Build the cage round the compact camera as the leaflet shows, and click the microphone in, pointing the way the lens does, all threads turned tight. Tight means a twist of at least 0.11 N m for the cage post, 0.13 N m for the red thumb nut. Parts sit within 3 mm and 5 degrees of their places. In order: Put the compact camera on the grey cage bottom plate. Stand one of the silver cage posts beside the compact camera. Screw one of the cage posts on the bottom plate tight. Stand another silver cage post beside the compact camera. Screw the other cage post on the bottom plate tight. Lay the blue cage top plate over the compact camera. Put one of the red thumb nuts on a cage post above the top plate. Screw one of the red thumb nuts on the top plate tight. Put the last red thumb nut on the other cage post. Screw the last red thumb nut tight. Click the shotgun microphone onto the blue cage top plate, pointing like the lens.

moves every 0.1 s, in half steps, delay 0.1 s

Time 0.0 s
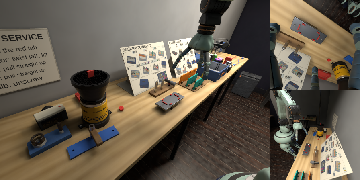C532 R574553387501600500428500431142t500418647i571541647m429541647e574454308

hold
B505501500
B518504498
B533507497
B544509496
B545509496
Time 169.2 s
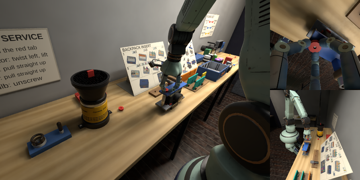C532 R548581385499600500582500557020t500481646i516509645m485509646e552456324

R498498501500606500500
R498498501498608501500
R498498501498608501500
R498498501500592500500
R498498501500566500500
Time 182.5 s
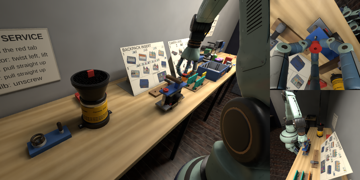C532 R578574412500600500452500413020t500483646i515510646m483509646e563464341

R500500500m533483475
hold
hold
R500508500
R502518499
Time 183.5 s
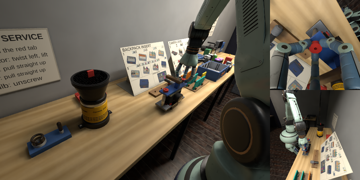C532 R578580412501600500452501412020t500484646i516510646m483510646e563466344

hold
hold
hold
R499502498500508500500
R499502498500546500500
R499502498498588501500
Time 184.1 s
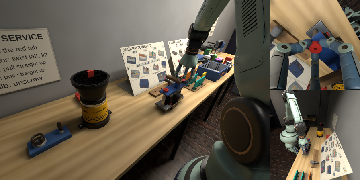C532 R578580412501600501446501416020t500483646i516509646m484510646e563466344

R499502498498608501500
R499502498498614501500
R499502498498612501500
R500502500498612501500
R498502501500612500500
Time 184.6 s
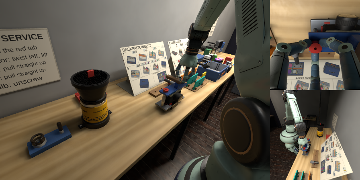C532 R578581412500600499400500499020t500483646i516509646m484510646e563466344

R498502501500612500500i467482474m532481476
R498502501498614501500
R498502501498612501500
R500502503500612500500
R501502502500612500500
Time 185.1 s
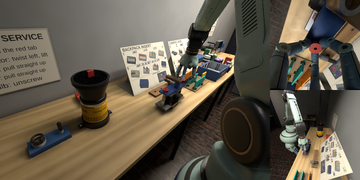C532 R578581412500600499449501586020t500483646i516510646m483509646e563466344

R501502502500612500500
R501502502501614502500
R501502502501612502500
R501502502498612501500
R501502502498612501500
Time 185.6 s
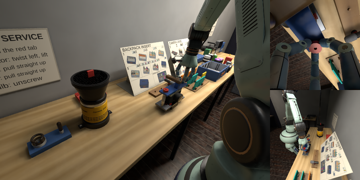C532 R578581412499600500548500587020t500483646i516510646m483510646e563466344

R503502500500612500500
R503502500500614500500
R503502500498614501500
R503502500498612501500
R503502500500612500500
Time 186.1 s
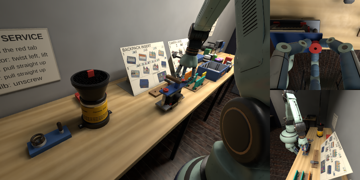C532 R578581412499600501600501502020t500483646i516509646m483509646e563466344

R502502499500612500500
R502500499498612501500
R502500499498612501500
R502502499499612498500
R502502499499610498500
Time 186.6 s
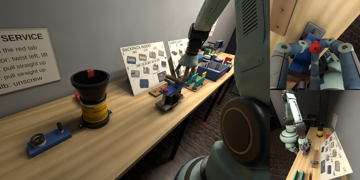C532 R578581412500600501552501415020t500483646i515510646m483509646e563466344

R500500497498604501500
R500500497498566501500
R500502497500522500500
hold
hold
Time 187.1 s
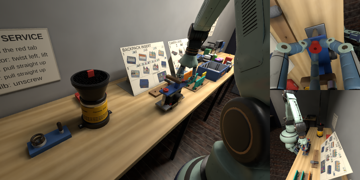C532 R578581412501600501494501400020t500483646i515510646m483509646e563466344

Rt500520489i474485482m526486483
Rt500507497i490494496m510495496
Rt500499500i501500500m499500500
Rt500497500i503502500m498502500
R500502500t500496500i504503500m496503500
Rt500494500i506504500m495504500
Rt500494500i505502500m496503500
Rt500497500i503501500m499502500
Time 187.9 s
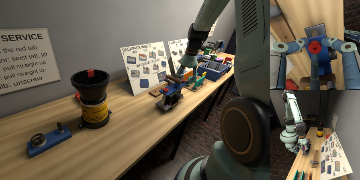C532 R578581412501600501495501400035t500475647i522513646m477512646e563466344

R500500500500492500500
R500500500500454500500
R500500500500412500500
R500500500500392500500
R500500500500390500500
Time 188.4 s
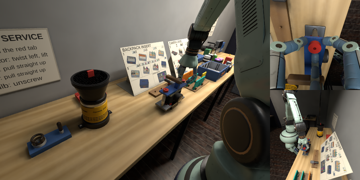C532 R578581412500600500547500412036t500474647i522513646m478513646e563466344

R500500500502388499500
R500500500502386499500
R500498500500388500500
R500500500500388500500
R500500500500390500500
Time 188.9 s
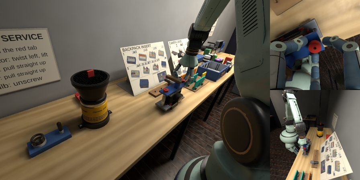C532 R578581412500600501600500497036t500474647i522513646m478513646e563466344

R500500500500388500500
R500500500500390500500
R500500500500388500500
R500500500500386500500
R501500502500388500500
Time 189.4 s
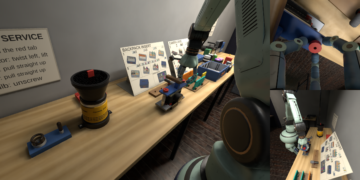C532 R578581412499600500553501585036t500474647i522513646m478513646e563466344

R501500502500388500500
R500500500501388502500
R499500498501390502500
R500500500502388499500
R500500500502390499500
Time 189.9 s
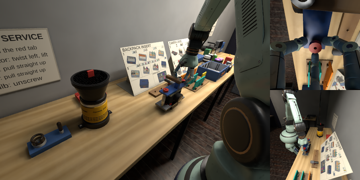C532 R578581412499600499453500588036t500474647i522513646m478513646e563466344

R500500500502388499500
R500500500500388500500
R500500500500390500500
R500500500502388499500
R500500500502386499500
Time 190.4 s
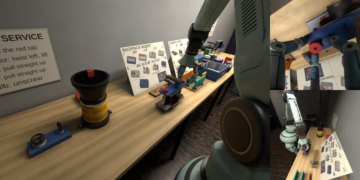C532 R578581412500600499400500503036t500474647i522513646m478513646e563466344

R500500500502388499500
R500500500500388500500
R500500500500388500500
R500500500502396499500
R500500500502434499500
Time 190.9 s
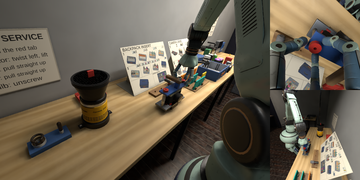C532 R578581412501600500446500416036t500474647i522513646m478513646e563466344

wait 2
R500500500500500500500
hold
Rt500505500i496498500m503498500
hold
Rt500505500m503498500
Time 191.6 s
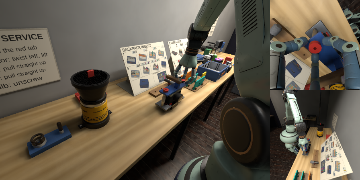C532 R578581412501600500455501411033t500476647i521512646m479513646e563466344

Rt500505500i496498500m503498500
Rt500505500i496498500m503498500
Rt500501500i496498500m503498500
Rt500502499i499499499m501499499
Rt500512494i486492492m513492493
Rt500523488i475485483m525485484
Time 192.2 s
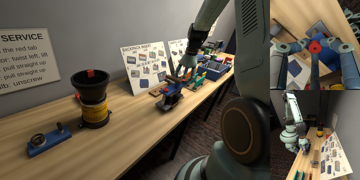C532 R578581412501600500455501411023t500481647i517510646m482510646e563466344

Rt500529483i468481475m533481476
R500500500500508500500t500527483m532482476
R499500498500546500500
R499498498498588501500m531482477
R500498500498608501500t500526484i468482476m530481477
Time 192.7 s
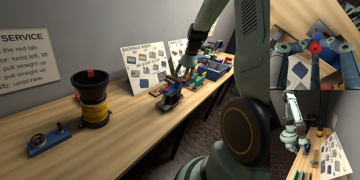C532 R578581412501600500428501431020t500483646i516509645m484511645e563466344

R500500500498612501500
R499498498500612500500
R500498500500612500500
R500498500498612501500
R500498500498612501500
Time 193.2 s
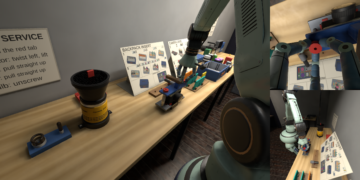C532 R578581412500600499404500528020t500483646i516509646m484511645e563466344

R498498501500612500500
R498498501500612500500
R500498500500612500500
R501498502498612501500
R501498502498612501500
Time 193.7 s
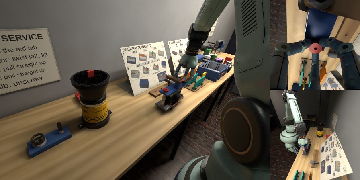C532 R578581412500600499476501597020t500483646i516509646m484511645e563466344

R501498502500612500500i467483475m529480477
R501498502500610500500
R501498502500612500500
R501498502500612500500
R501498502500612500500
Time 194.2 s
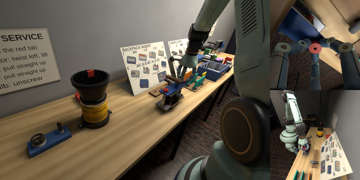C532 R578581412499600500572501569020t500483646i516509646m484510645e563466344

R503498500500612500500
R503498500500612500500
R503498500500610500500
R502498499500612500500
R502498499500610500500
